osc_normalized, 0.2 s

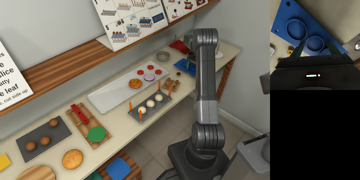R 640 -299 35, 0 0 -100, -35 -94 0, 85. Base. Camera -302 415 935, 69 -19 -70, -32 -95 -5

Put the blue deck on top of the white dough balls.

[0.000, 0.000, 0.000, 0.000, 0.000, 0.000, 0.19, 0.000, 0.000, 0.000]
